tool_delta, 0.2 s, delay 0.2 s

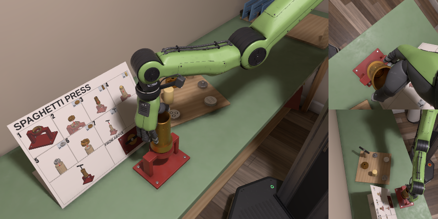R -14 591 568, 30 80 52, -39 60 -70, 83, tips 15 0 125, 21 103 125, 4 93 126, -12 94 122. Base. Camera 796, 0 68 73, 100 1 0

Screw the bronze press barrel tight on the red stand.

R499500500501514519496t500503500i500499501m500498500r500498500 B500500500
